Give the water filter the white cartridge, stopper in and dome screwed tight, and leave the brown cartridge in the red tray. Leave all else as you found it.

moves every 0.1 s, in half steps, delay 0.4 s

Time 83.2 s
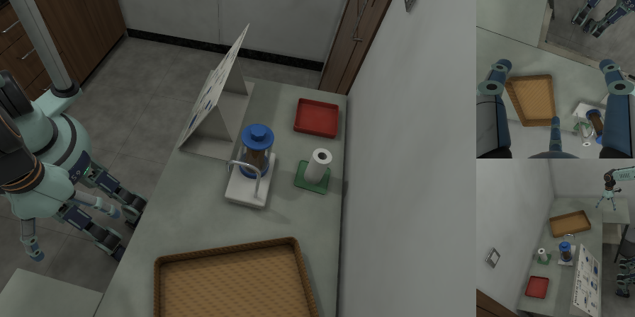C555 R424634307501600500543500591142t500418647i571541647m429541647e371546371

hold
R500494500
R502478499e500480500
R502460499e500460500
R505448497499500498500e498448501
R504450498e497450499
R500456500e499452498
R498464501e502452495
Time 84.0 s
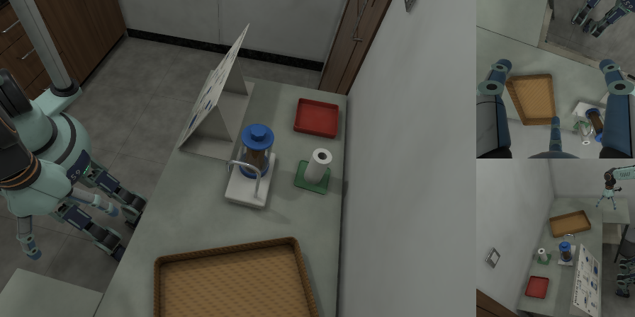C555 R424629307501600500543500591142t500418647i571541647m429541647e371542371

R498478501501500502500e503454494
R498494501e503470494
R498504501
hold
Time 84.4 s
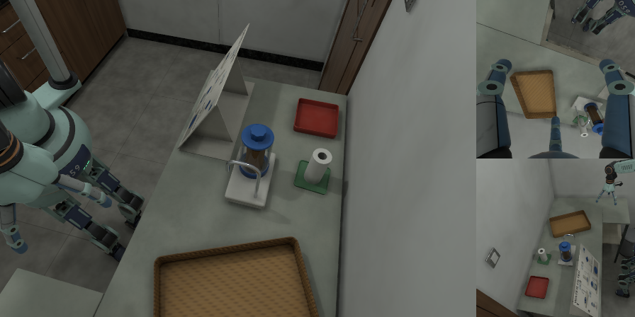C555 R424619307502600500543500590142t500418647i571541647m429541647e370531371

hold
hold
hold
B501502500
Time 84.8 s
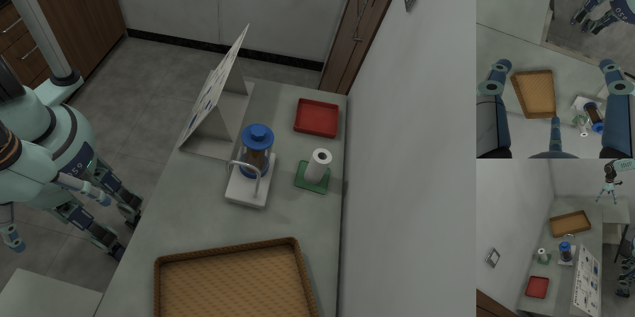C555 R424619307501600500543500590142t500418647i571541647m429541647e371527369

B501506500
B501511500
B501516501
B501520501
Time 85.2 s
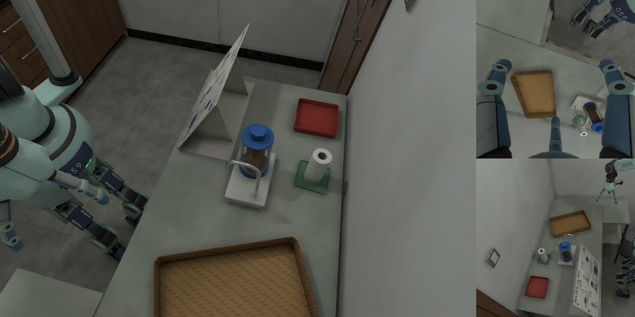C555 R424619307501600500543500590142t500418647i571541647m429541647e371528370

B501523501
B502527501
B502530501
B503532501
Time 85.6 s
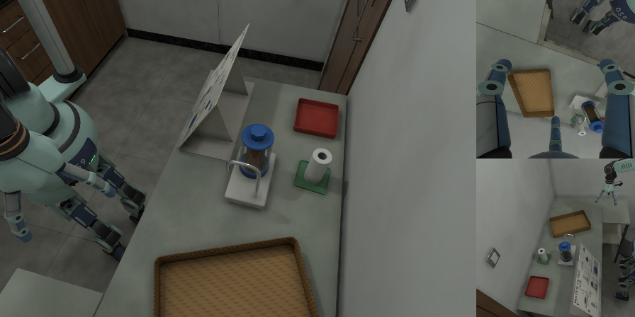C555 R428619313501600500542500591142t500418647i571541647m429541647e374528375

B503534502
B503536502
B502537501
B502537501
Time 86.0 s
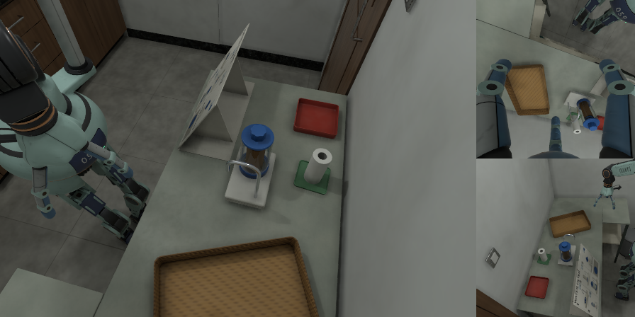C555 R434618324501600500542500591142t500418647i571541647m429541647e380528387

B503537502
B503537502
B503536501
B503534501
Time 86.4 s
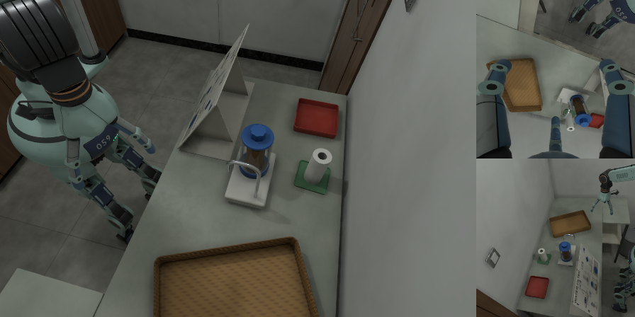C555 R443618341501600500542500591142t500418647i571541647m429541647e388528401

B502532501
B502528502
B502525501
B502522501
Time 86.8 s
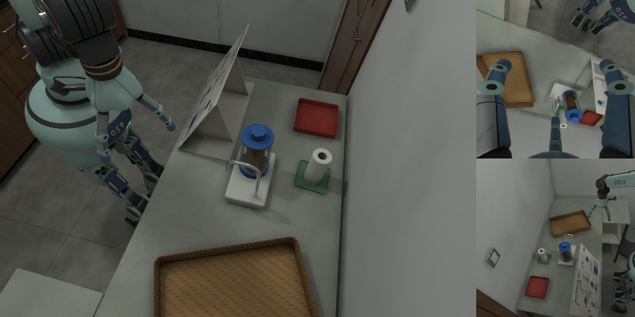C555 R450618353501600500541500591142t500418647i571541647m429541647e396528415

B501519501
B501515501
B501510500
B500505500
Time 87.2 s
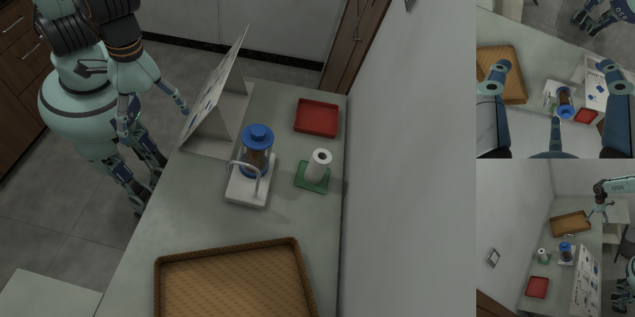C555 R456618363501600500541500591142t500418647i571541647m429541647e401528425

hold
hold
hold
hold
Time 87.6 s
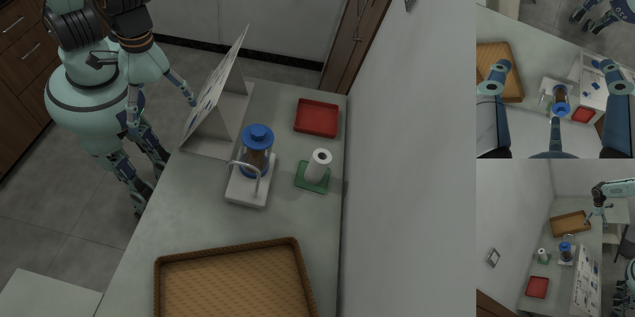C555 R459618368501600500541500591142t500418647i571541647m429541647e404528429

hold
hold
hold
R510504502500520500500t500511500i491495500m509495500
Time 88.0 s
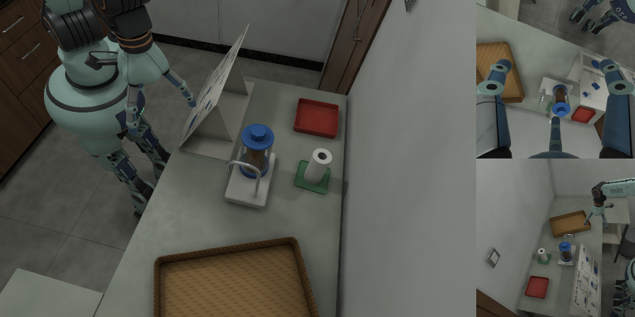C555 R458618368501600500541500591142t500418647i571541647m429541647e404528429

R524508503500542500500t500512500i490494500m510494500
R536510504500560500500t500511500i491495500m509495500
R543512505500574500500t500507499i491495499m509495499
R546514506500582500500t500506500i491495500m509495500
R547514507500584500500t500505500i491495500m509495500
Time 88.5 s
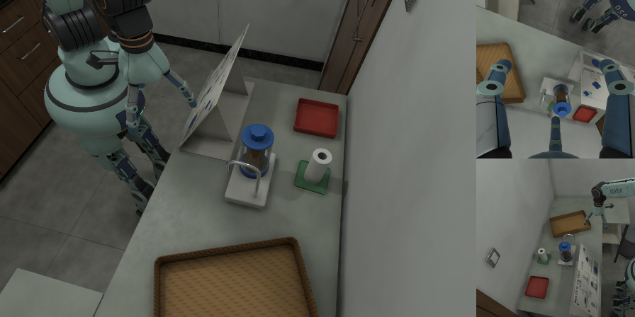C555 R460619368501600500550500586135t500424647i566538647m434538647e405528428

R547514507500584500500t500506500i490494500m510494500
R548516506499586498500t500507500i490494500m510494500
R547516505499586498500t500508500i490494500m510494500
R546514506502586499500t500508500i490494500m510494500
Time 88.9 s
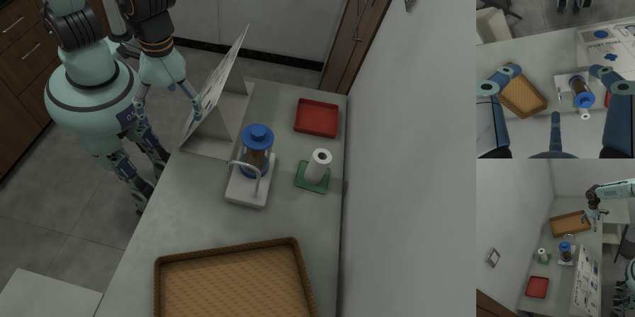C555 R469622369500600500589500546111t500435647i554531647m446531647e411530425

R546514506502584499500t500508500i490494500m510494500
R548514506500584500500t500508500i491495500m505497500
R547514507498586501500t500508500i495497500m505497500
R546514506497586499500t500511500i497498500m504498500
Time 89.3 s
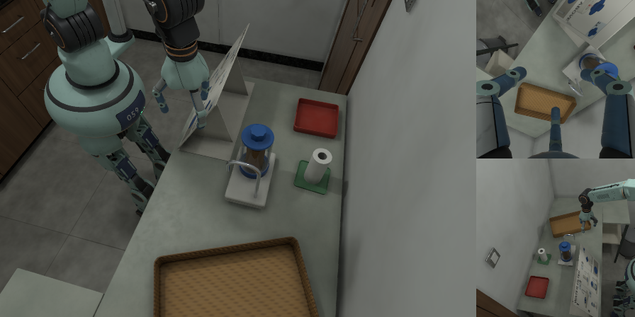C555 R479625371500600500599500483087t500443647i543525647m457525647e417533421

R546516506499586498500t500503500i495497499m505497499
R547516507500586500500t500511498i484491495m517491495
R547516507500586500500t500504499i496498499m505497499
R547514507499586498500t500514497i488493496m513493496
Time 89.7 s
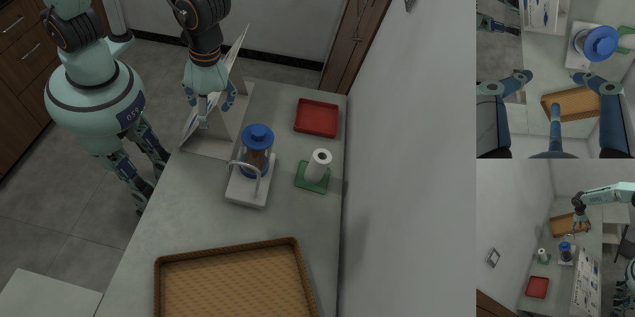C555 R490628372499600500568501427068t500453647i534519647m465520647e424536419

R544514506497586499500t500500501i509505502m491505502
R542516507498586501500m491505502
R543518509500584500500
R542518507499586498500
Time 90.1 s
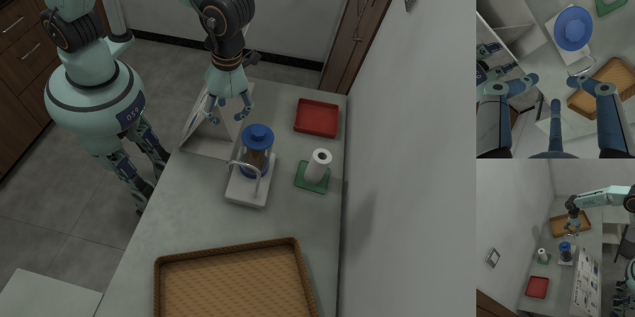C555 R500632374499600501511501401046t500463646i524514645m476514645e432541416

R539518509497586499500
R535520511497586499500
R533524512499586498500
R529526512499586498500
